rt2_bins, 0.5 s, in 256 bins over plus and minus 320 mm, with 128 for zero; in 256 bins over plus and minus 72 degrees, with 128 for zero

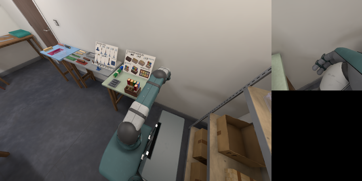R 28 -763 101, 50 -27 -82, -75 -61 -26, 47, tips 15 16 125, 24 78 125, 6 78 125. Base. Head -64 50. Camera -28 104 855, 28 -58 -77, -90 -44 0

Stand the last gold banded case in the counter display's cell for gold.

0 128 128 128 128 128 128 130 128 128 128 128 128 128 128 128 128 184 126 122 128 128
